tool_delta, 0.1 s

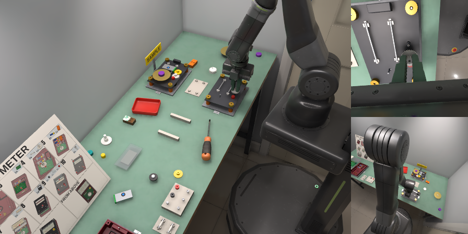R 203 871 961, 0 100 0, 88 0 -47, 9. Base. Camera 947, -4 73 68, 100 5 0

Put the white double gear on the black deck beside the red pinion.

R499501503500500500497 B500500500
